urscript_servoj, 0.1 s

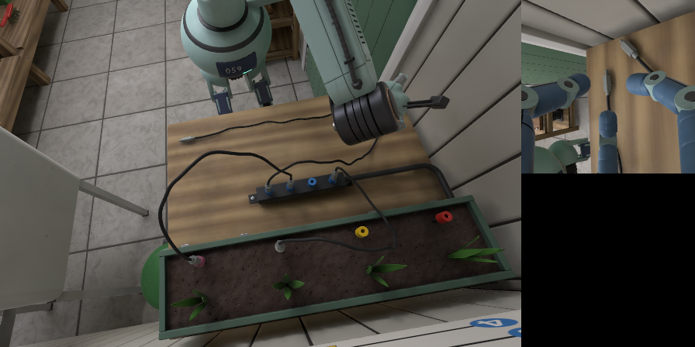R joints -11 40 73 43 82 48, 469 277 886, -42 64 -65, 41 -51 -76, 36, tips 0 -26 146, 23 14 147, -22 13 147. Torso joints 161. Base. Camera 747 -68 1353, -40 4 -92, 28 96 -8
servoj([-0.1937, 0.7009, 1.2767, 0.7586, 1.4291, 0.8299])
rq_move(190)
set_thumb([0.000, -0.026, 0.146])
set_index([0.023, 0.014, 0.147])
set_middle([-0.022, 0.013, 0.147])
set_torso([0.161])
set_base([0.000, 0.000, 0.0000])

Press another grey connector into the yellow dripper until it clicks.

servoj([-0.2160, 0.7642, 1.2389, 0.7864, 1.3890, 0.8982])
set_thumb([0.000, -0.026, 0.147])
set_index([0.023, 0.013, 0.147])
